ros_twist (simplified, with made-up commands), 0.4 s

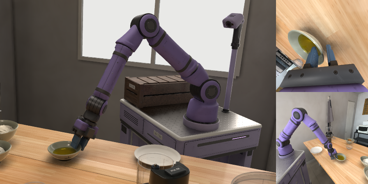R 255 -753 949, 9 -46 -88, -18 86 -47, 27. Camera 1406 -1115 1513, -85 47 -25, 47 88 6

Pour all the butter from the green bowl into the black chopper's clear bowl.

twist: {linear: {x: -0.001, y: -0.001, z: 0.000}, angular: {x: 0.00, y: 0.00, z: 0.00}}
gripper: {position: 0.000}
